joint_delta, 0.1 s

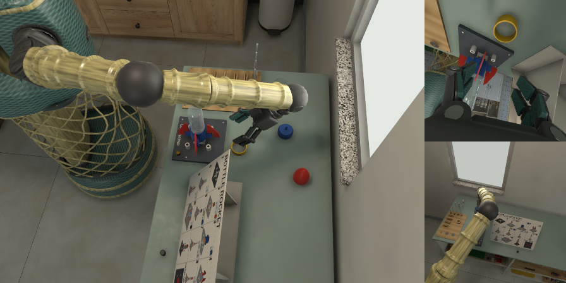R joints 122 38 23 74 -39 -106 11, 699 -490 142, -74 3 -67, -6 -100 2, 82. Torso joints 595. Base. Camera 577 -1100 1236, 2 47 -88, 99 -16 -6

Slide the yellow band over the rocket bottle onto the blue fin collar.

R460496501490496532486500 B500500500
